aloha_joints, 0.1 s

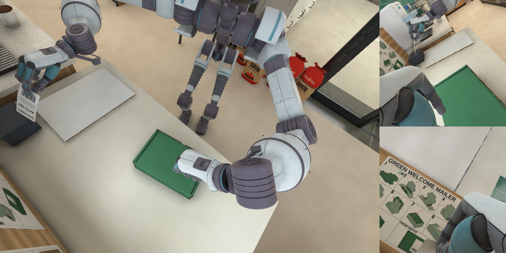R joints 124 87 -87 123 6 -51 87, 780 -507 191, 72 -19 -67, 64 -20 74, 0, tips 21 51 152, 25 66 154, 9 56 79. L joints 115 28 -52 74 102 -96 -51, 829 83 167, 0 -2 -100, 15 99 -2, 11, tips 21 -36 153, 23 -80 155, 8 -54 93. Torso joints 269. Base. Camera 1017 52 740, -52 -4 -85, -33 93 16
[2.010, 0.493, -0.901, 1.296, 1.783, -1.670, -0.893, 0.09, 0.021, -0.036, 0.153, 0.023, -0.080, 0.155, 0.008, -0.054, 0.093, 2.158, 1.523, -1.522, 2.138, 0.112, -0.895, 1.519, 0.00, 0.021, 0.051, 0.152, 0.025, 0.066, 0.154, 0.009, 0.056, 0.079, 0.269, 0.000, 0.000, 0.000]

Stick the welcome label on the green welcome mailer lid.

[2.009, 0.493, -0.901, 1.296, 1.782, -1.669, -0.894, 0.09, 0.021, -0.036, 0.153, 0.022, -0.081, 0.155, 0.008, -0.054, 0.093, 2.215, 1.464, -1.602, 2.219, 0.035, -1.030, 1.604, 0.00, 0.024, 0.063, 0.148, 0.027, 0.052, 0.148, 0.009, 0.056, 0.079, 0.270, 0.000, 0.000, 0.000]
